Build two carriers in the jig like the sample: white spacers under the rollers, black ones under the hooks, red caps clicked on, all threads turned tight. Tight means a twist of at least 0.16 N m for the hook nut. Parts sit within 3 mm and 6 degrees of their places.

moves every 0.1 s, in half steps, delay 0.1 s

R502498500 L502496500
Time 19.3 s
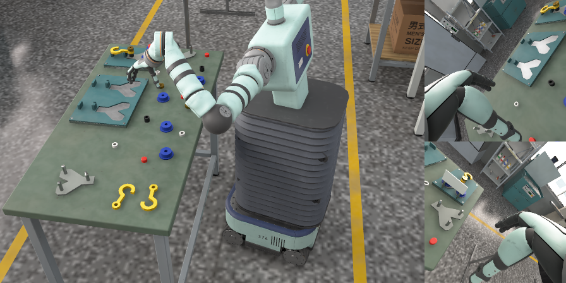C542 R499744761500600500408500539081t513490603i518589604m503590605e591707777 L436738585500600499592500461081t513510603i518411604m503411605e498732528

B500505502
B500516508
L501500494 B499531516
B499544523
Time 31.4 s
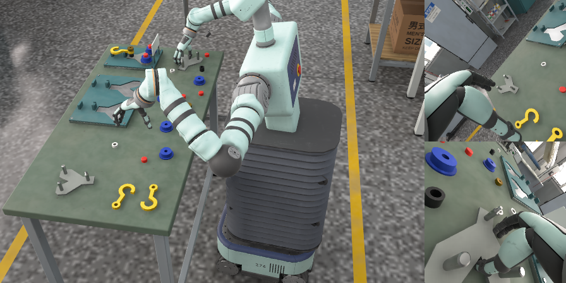C542 R457807731500600500429500429053t513506604i518570605m503573605e541740747 L434738531500600499597500475081t513510603i518411604m503411605e504732483

Rm500495500
Rm500495500
Rm500495500
Rm500495500
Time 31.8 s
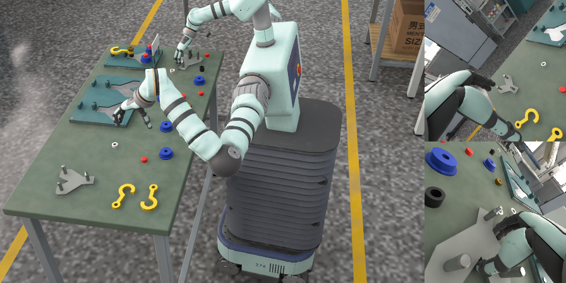C542 R457807731500600500429500429052t512505604i518571605m503567605e541740747 L434738531500600499597500475081t513510603i518411604m503411605e504732483

Rm500496500
Rm500496500
Rt500505500i500497500m500499500
Rt501513500i500492500m500498500
Rt501520498i500488499m500496499
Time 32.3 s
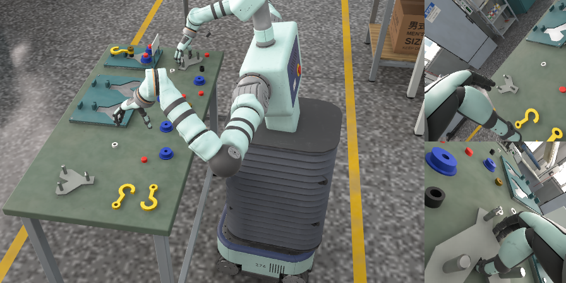C542 R457807731500600500429500429049t512506604i518570605m503563605e541740747 L434738531500600499597500475081t513510603i518411604m503411605e504732483

Rt501520498i500488499m500494499
Rt501520497i500487498m500492498
Rt501520497i500486498m500491498
hold
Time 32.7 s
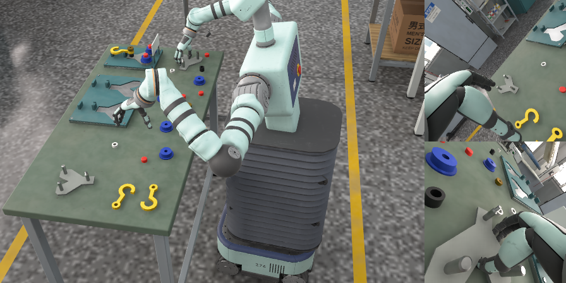C542 R457807731500600500429500429044t513509604i518568605m503563605e541740747 L434738531500600499597500475081t513510603i518411604m503411605e504732483

hold
R502480500
R502452500
R502414500500502500500
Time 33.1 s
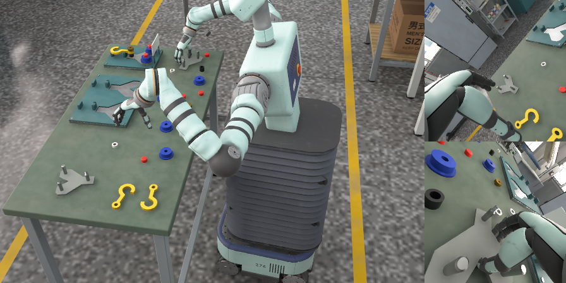C542 R457805731500600500429500430044t512509604i518568605m503563605e541740748 L434738531500600499597499475081t513510603i518411604m503411605e504732483

R499384496500504500500
R488370484500514500500
R474374472500526500500
R448402452500540500500
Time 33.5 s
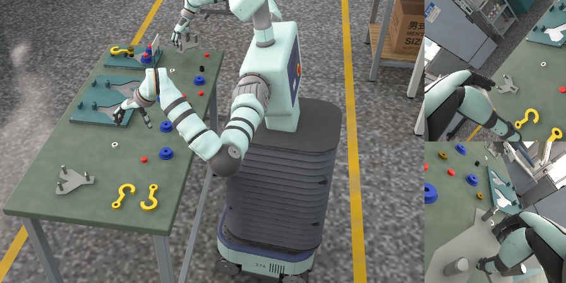C542 R455780729500600501424500436044t512509604i518568605m503562605e544729748 L434738531500600499597500475081t513510603i518411604m503411605e504732483

R423432431498550500500
R408462419498556500500
R401486412500556500500
R400496407500556502500
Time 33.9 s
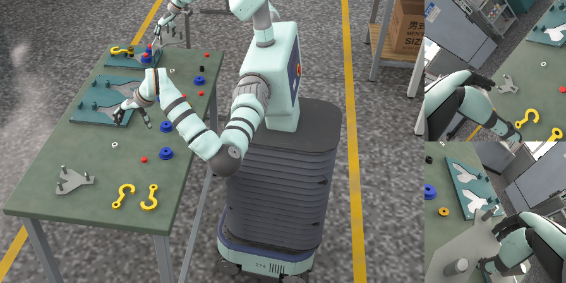C542 R438768714501600500405501469044t512509604i518567605m503562605e532726746 L434738531500600499597499475081t513510603i518411604m503411605e504732483

R402498408500558502500
R402498408502558502500
R401506410502558502500e375498410
R407528414500558502500e383506395
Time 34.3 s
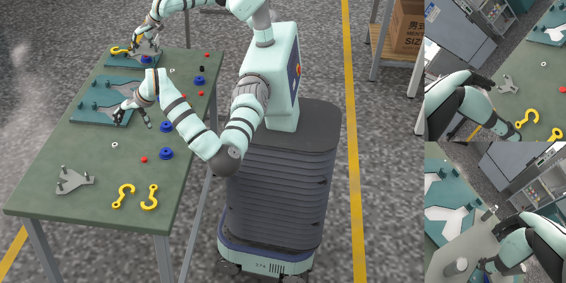C542 R415768695501600500401501512044t512509604i518567605m503562605e505728734 L434738531500600499597500475081t513510603i518411604m503411605e504732483

R418554422502556502500e398522387
R439578443502550502500e423538399
R464594465500544502500e449548418
R486580484500532502500
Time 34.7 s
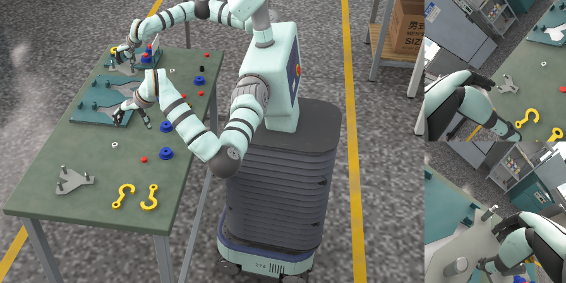C542 R399782680501600500413501550044t512509604i518567605m503562605e484732712 L433739530500600499597499475081t513510603i518411604m503411605e504733483

R499554496502518502500
R504528499500508500500
hold
hold
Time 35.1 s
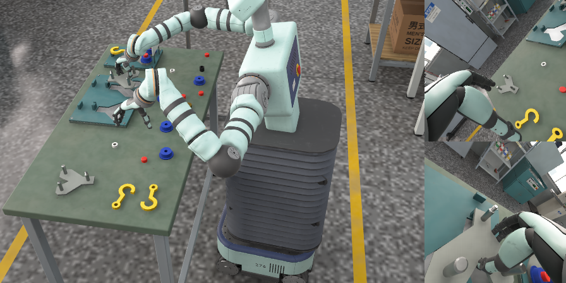C542 R397793678500600500421500561044t512509604i518567605m503562605e480738704 L434738531500600499597500475081t513510603i518411604m503411605e504732483

hold
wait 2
R503496505t503521497i499487498m501492498
hold
R504496503
